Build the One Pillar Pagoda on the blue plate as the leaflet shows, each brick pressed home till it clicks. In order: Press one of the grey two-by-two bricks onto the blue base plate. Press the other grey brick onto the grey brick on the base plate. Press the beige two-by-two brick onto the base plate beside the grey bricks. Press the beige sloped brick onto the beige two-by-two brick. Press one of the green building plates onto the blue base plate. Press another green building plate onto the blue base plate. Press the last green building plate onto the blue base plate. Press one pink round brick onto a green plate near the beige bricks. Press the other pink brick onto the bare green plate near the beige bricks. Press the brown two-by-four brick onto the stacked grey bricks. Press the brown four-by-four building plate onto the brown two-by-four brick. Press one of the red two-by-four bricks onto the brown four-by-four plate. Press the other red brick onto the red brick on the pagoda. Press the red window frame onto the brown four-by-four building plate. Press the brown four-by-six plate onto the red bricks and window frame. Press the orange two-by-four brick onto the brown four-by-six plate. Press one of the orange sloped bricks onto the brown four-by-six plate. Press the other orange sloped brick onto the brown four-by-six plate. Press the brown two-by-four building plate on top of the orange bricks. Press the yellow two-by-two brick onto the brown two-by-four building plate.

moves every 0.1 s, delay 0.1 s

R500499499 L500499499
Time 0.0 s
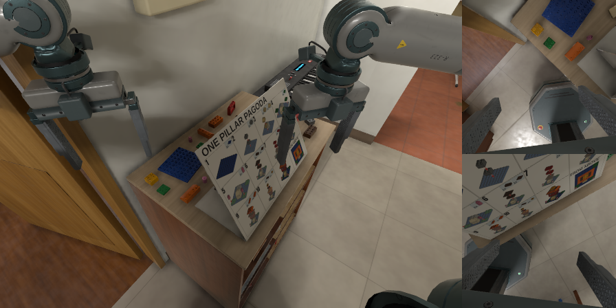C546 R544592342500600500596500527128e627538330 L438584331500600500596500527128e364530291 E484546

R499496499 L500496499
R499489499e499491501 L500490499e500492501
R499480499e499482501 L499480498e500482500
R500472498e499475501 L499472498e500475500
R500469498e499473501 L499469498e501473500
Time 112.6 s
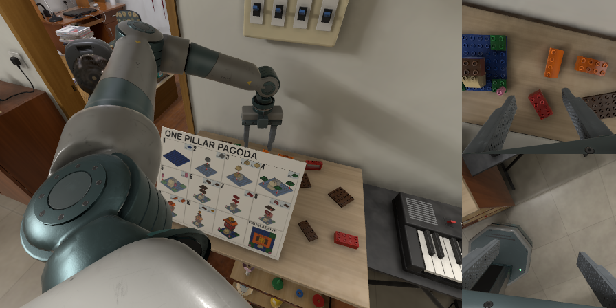C545 R618593230500600500561500420128e638538148 L527642400500600500600500503075e448546386 E552545

L566504465500483499504
L566505465500483499500e569500499
L566506465500483499500
L565507465500484499500
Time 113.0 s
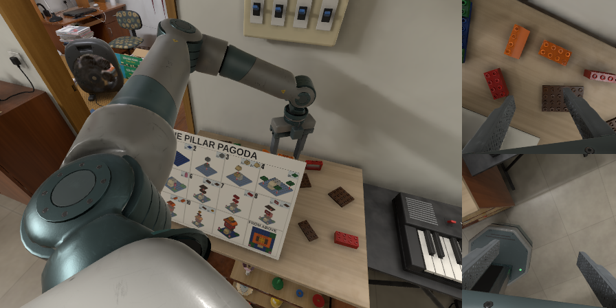C545 R618593230500600500561500420128e638538148 L550644389499600500597500523079e470546388 E552545

L564508465500485499500
L564508465500486499500
L564510466500488499503e568512480
L563515467500491499500e567512476
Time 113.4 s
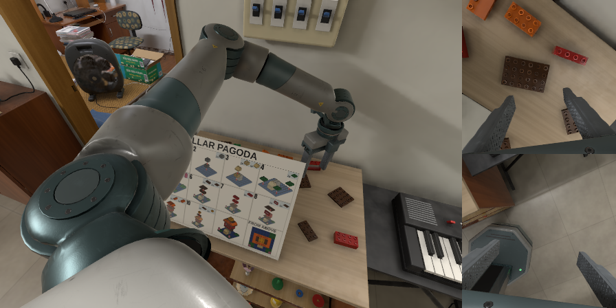C545 R618593230500600500561500420128e638538148 L572647377499600500591500541079e494548384 E552545

L559519469500494499500e563517473
L545524476
L529525484
L513519493
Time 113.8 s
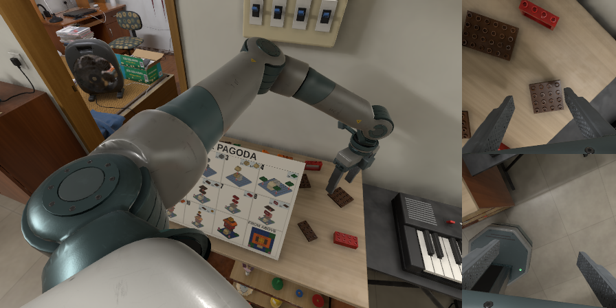C545 R618594230500600500561500420128e638539149 L593654366499600500587501549082e515553376 E552545

hold
hold
hold
hold
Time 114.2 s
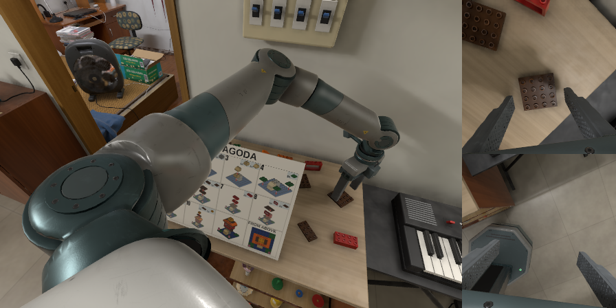C545 R618594230500600500561500420128e638539148 L597659364500600500587500549082e519557373 E552545

hold
hold
L498499501
hold
L498499501
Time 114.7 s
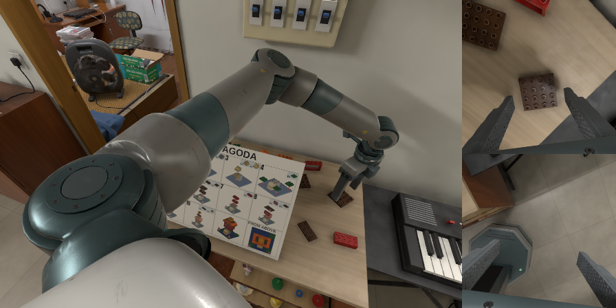C545 R618594230500600500561500420128e638539148 L597659364500600500587500549082e519557374 E552545

hold
hold
L498507500500499500500
L498514500
L498519500
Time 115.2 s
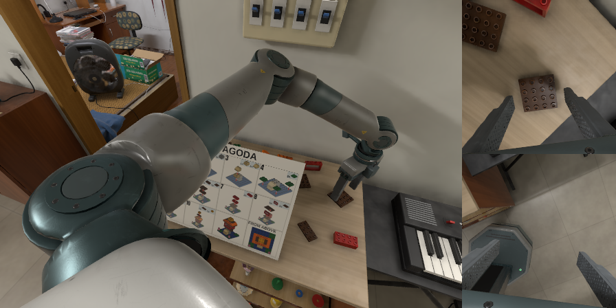C545 R618594230500600500561500420128e638539148 L596660365500600500587500550082e519557374 E552545

L499516500
L499511500
L499506499
hold
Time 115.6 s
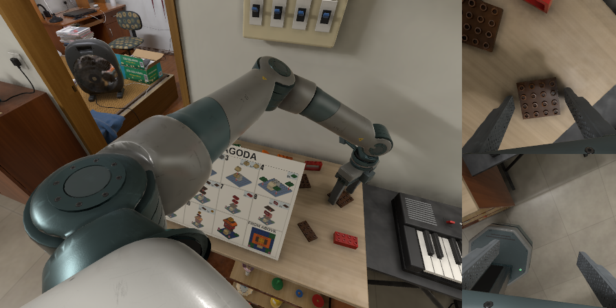C545 R618594230500600500561500420128e638539148 L596666364500600500587500550082e519561373 E552545

L499500500500500500460
L499499500500500500460
L499499500500500500460
L499499500500500500490
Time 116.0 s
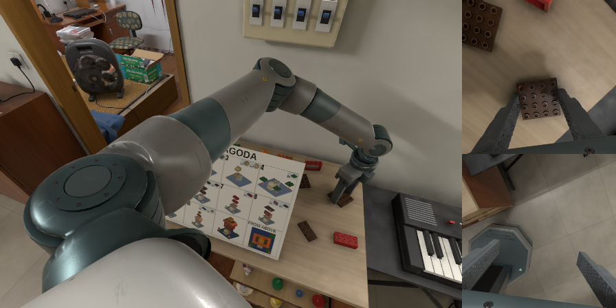C545 R618594230500600500561500420128e638539148 L596667364500600500587500550063e520562373 E552545

L498497500500500500490
L494486502500500500490
L486473506
L470466515500503500500
L453467523500506500500
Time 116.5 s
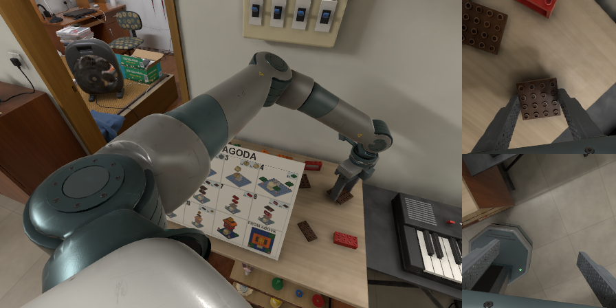C545 R618594230500600500561500420128e638539148 L594661366500600500587500550063e517559374 E552545

L442473529500509500500e445479525
L437478532499511500500e440482522
L435483532499513501500
L435485532499515501500
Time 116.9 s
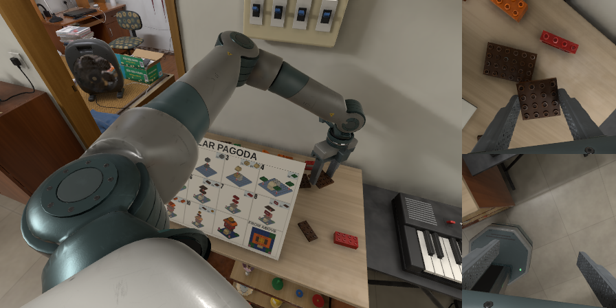C545 R618593230500600500561500420128e638539148 L575652376501600500592499540063e499551383 E552545

L435487532500516501500
L434487533500516501500
L434488533500516501500e438495505
L435488532500516500500e437493501
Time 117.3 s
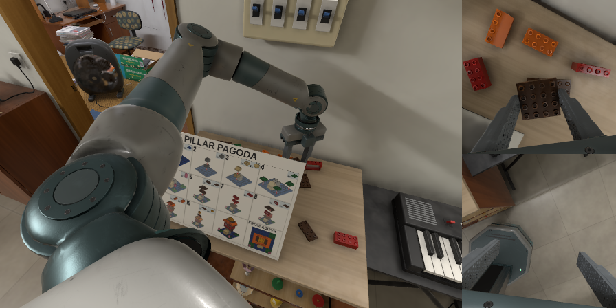C545 R618593230500600500561500420128e638539148 L552647387500600500598500522063e476548387 E552545

L435489532500516500500
L435490532500516500500
L435490532500516501500
L434492532500515501500
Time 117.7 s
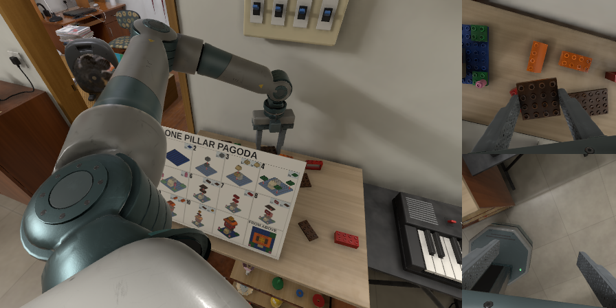C545 R618593230500600500561500420128e638538148 L530643399501600500600499502063e453546387 E552545

L434493532501513501500e448504488
L434495533501511501500e451503486
L436499532501509501500e457504486
L439504530500506501500
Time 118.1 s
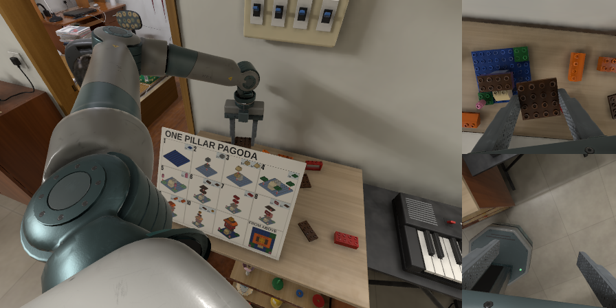C545 R619593230500600500561500420128e639539148 L507642410500600500599500487063e433548383 E552545

L452512523
L468518515500501500500
L484515507
hold
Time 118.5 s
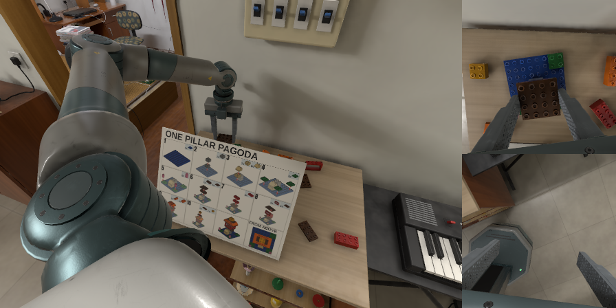C545 R619593230500600500561500420128e639539148 L492646418500600499598500483063e422550379 E552545

hold
L500499498
hold
hold
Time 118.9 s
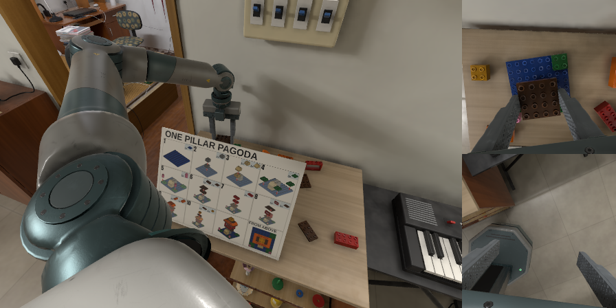C545 R619593230500600500561500420128e639539148 L491648419500600500598500483063e421551378 E552545

hold
L501498498
hold
L501498498
hold
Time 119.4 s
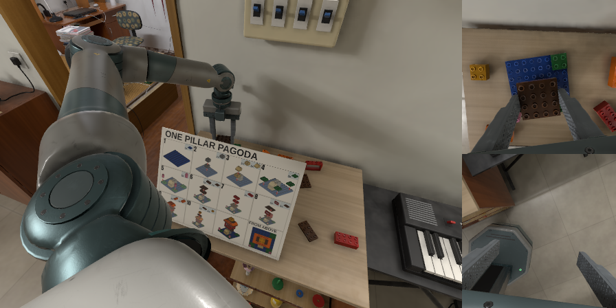C545 R619593230500600500561500420128e639539148 L491648419500600500598500483063e422551378 E552545

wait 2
L500500499
L500502499
L500503499
L500503499
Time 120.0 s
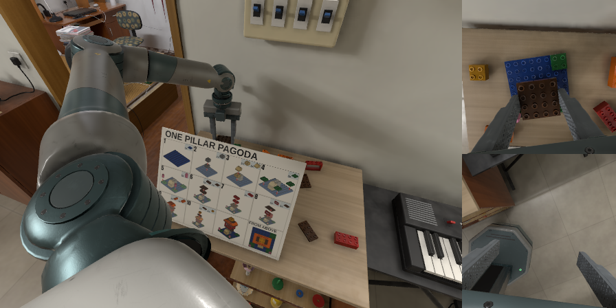C545 R619593230500600500561500420128e639539148 L491648419500600500598500483063e422551379 E552545

L500502499
L500502499
hold
L499500498
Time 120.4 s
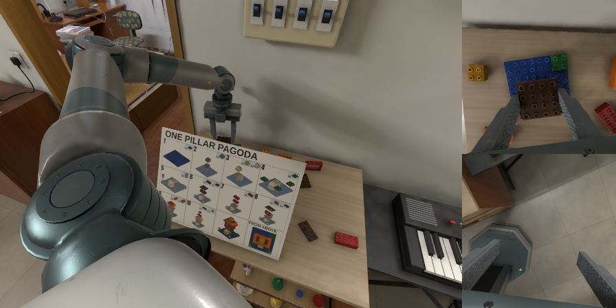C545 R619593230500600500561500420128e639539148 L492649419500600500598500483063e422551379 E552545

L500500498
L501500499
L500500500
L499500501
L498504500
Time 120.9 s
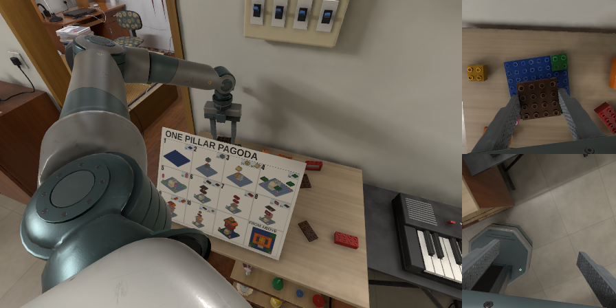C545 R619593230500600500561500420128e639539149 L492649419500600500598500483063e423551379 E552545

L498508499
L497512499
L497516499
L496516499499500501500
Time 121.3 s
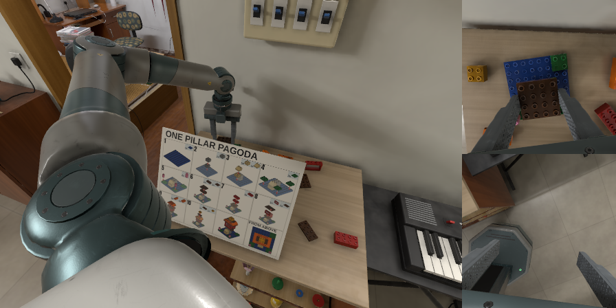C545 R619594230500600500561500420128e639539149 L492650420501600501598500483063e423552380 E552545

hold
hold
hold
L498506499
L499501499500500500500
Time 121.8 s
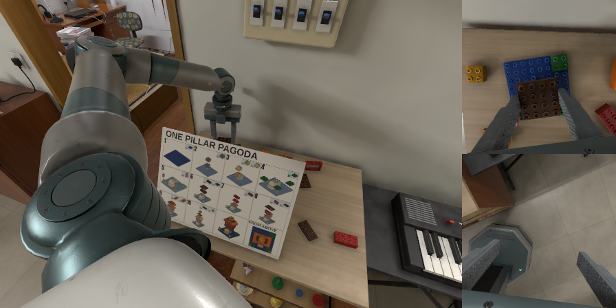C545 R619594230500600500561500420128e639539150 L492650420500600500598500482063e423552380 E552545

L500499498
L500499498500500500510
hold
hold
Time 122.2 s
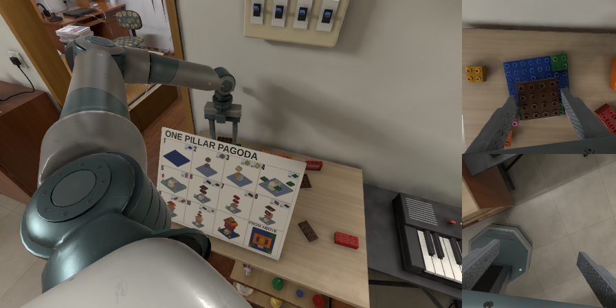C545 R619593230500600500561500420128e639539148 L492650419500600500598500483073e423552379 E552545

hold
L499497499
L501486498
L505475495500498500493
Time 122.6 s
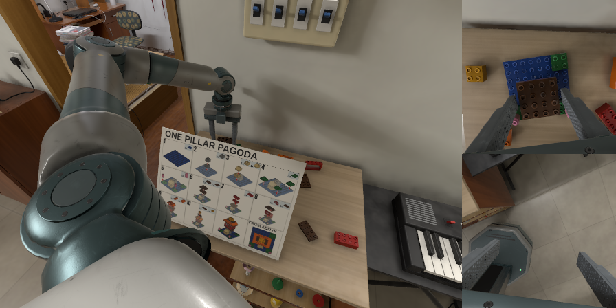C545 R619593230500600500561500420128e639539148 L492650419500600500598500483073e423552379 E552545

L515472486501494500500
L525478476501489500490e511492504
L536491465500483500500e521492508
L544501458499478500494
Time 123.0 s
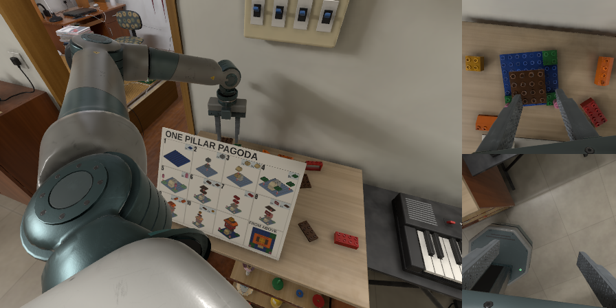C545 R619594230500600500561500420128e639539148 L498642413500600501600500491056e422550379 E552545

L548511454499475500500
L548516454500474500500
L544524457500476500500
L539529462500479499500e545506512
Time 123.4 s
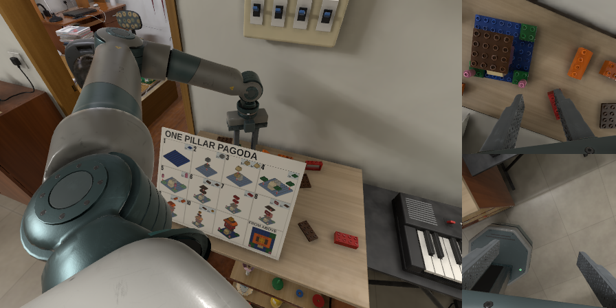C545 R619593230500600500561500420128e638538148 L514646398499600501598500520050e433548383 E552545

L527532473499486499500e537508509
L515530484e526509505
L505521493e514506503
Le507503501
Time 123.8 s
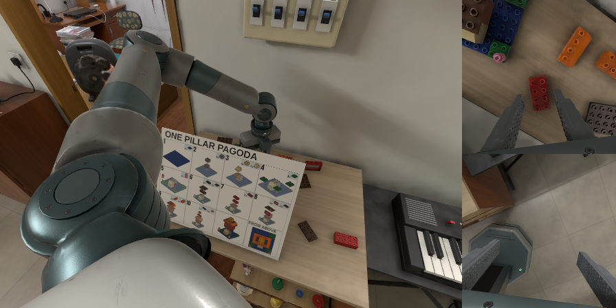C545 R618594230500600500561500420128e638539148 L523657390499600500594501535050e446551386 E552545

hold
hold
hold
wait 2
L499499500
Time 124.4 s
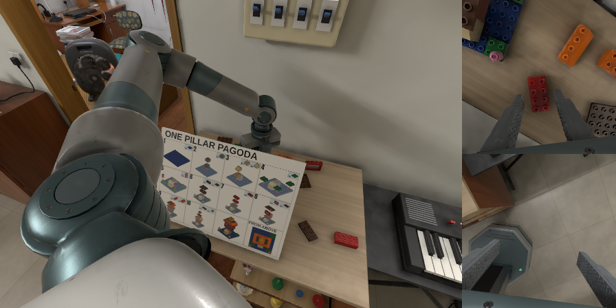C545 R619593230500600500561500420128e638539148 L523658389500600500594500535050e447551386 E552545

hold
L499499500
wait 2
L499506499
L499512499
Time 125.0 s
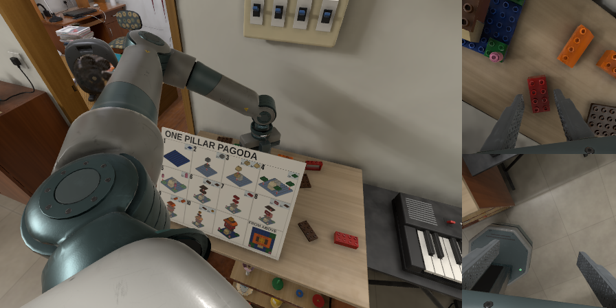C545 R618593230500600500561500420128e638539148 L523658390500600500594500535050e447551386 E552545

L499515499
L500514500
L500509500
L499505499
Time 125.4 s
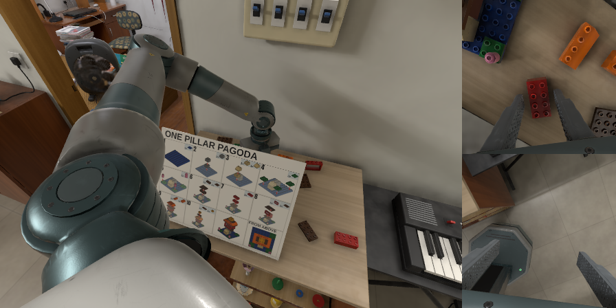C545 R619593230500600500561500420128e638539148 L523664390500600500594500535050e449553387 E552545

L500501499
L500500499501500500460
L500499499500500500460
L500499499500500500460
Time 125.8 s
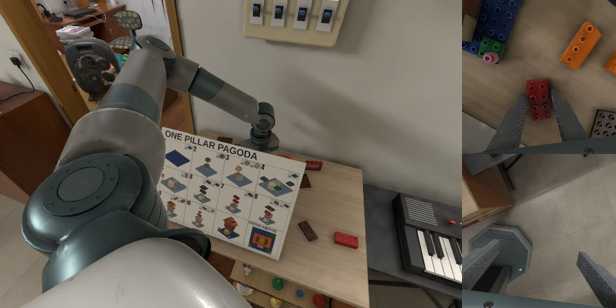C545 R618593230500600500561500420128e638539148 L523665390500600500593500535031e449554387 E552545

hold
L499497500
L497484501500499500500
L494470505500496500500
